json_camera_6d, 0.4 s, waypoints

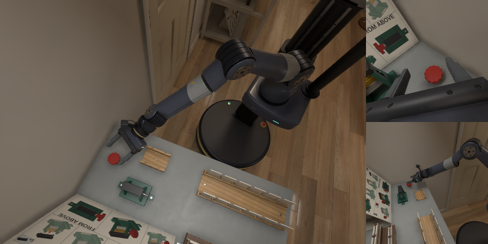R -265 123 772, -74 65 17, -60 -75 28, 78. Camera 859, 9 -41 -91
{"arm": {"position": [-0.265, 0.123, 0.772], "rotation": [-0.308, -0.100, -0.946, -0.600, -0.751, 0.275], "gripper": 0.078}}

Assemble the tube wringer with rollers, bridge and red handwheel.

{"arm": {"position": [-0.288, 0.154, 0.824], "rotation": [-0.331, -0.090, -0.939, -0.582, -0.764, 0.278], "gripper": 0.078}}
